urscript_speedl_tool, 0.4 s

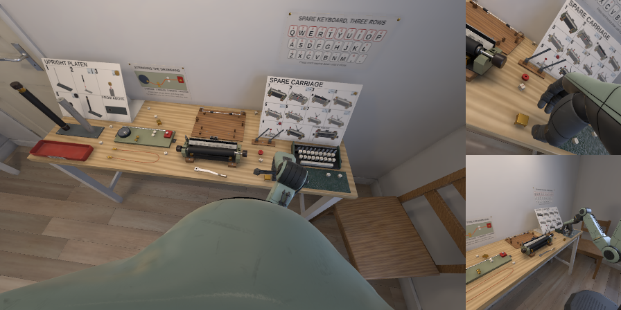R 184 691 354, -1 100 1, 29 0 96, 36, tips 20 29 149, 30 84 150, 8 84 150, -13 48 80. Base. Camera 758, 0 84 54, 100 0 0

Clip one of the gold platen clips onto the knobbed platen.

speedl(in_tool([0.014, -0.002, 0.015, 0.00, 0.01, -0.12]), a=5)
rq_move(179)
set_thumb([0.000, 0.004, 0.000])
set_index([0.000, 0.000, 0.000])
set_middle([0.000, 0.000, 0.000])
set_ring([0.000, 0.000, 0.000])
set_base([0.000, 0.000, 0.000])
